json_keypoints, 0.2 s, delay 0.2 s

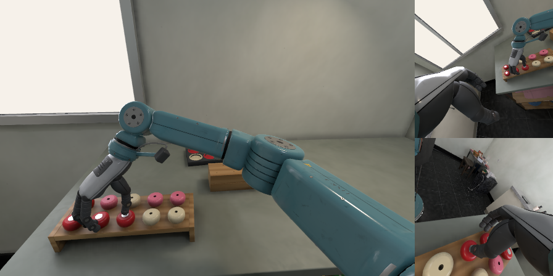R 589 -50 86, 1 0 -100, -11 99 0, 45, tips 15 16 124, 24 76 125, 7 77 125. L 423 115 328, 0 0 -100, -100 0 0, 66, tips 15 -7 124, 21 -87 126, 4 -87 125. Base. Head -34 24. Camera 207 -51 417, 76 -50 -41, -55 -83 0
{"right": {"points": [587.9, -50.1, 205.5, 592.3, -82.9, 85.6, 585.1, -17.9, 85.4], "thumb": [15.2, 16.0, 124.3], "index": [24.1, 76.3, 125.4], "middle": [6.6, 76.6, 125.3]}, "left": {"points": [422.6, 115.4, 447.7, 379.8, 115.4, 327.6, 465.5, 115.4, 327.7], "thumb": [15.1, -6.5, 124.5], "index": [21.0, -87.0, 125.6], "middle": [4.2, -87.3, 125.3]}, "base": [0.0, 0.0, 0.000], "head": [-0.587, 0.426]}

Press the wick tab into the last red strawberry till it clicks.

{"right": {"points": [588.1, -50.5, 180.1, 592.3, -82.7, 60.1, 585.0, -18.6, 60.0], "thumb": [15.2, 17.4, 124.5], "index": [24.1, 76.3, 125.3], "middle": [6.5, 76.6, 125.3]}, "left": {"points": [423.1, 115.3, 447.3, 380.3, 115.3, 327.3, 465.9, 115.3, 327.3], "thumb": [14.4, -6.2, 124.5], "index": [21.0, -86.6, 125.6], "middle": [4.2, -87.8, 125.3]}, "base": [-0.1, 0.0, 0.000]}
